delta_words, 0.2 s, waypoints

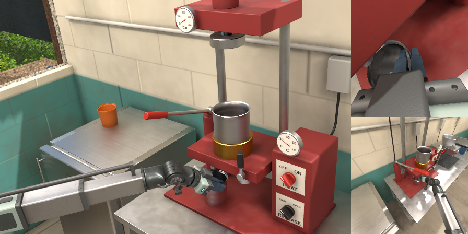R 71 874 1207, 72 59 37, 26 26 -93, 11. Camera 929, -5 43 90, 99 11 0

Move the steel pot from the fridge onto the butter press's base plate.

R down 1 open 35
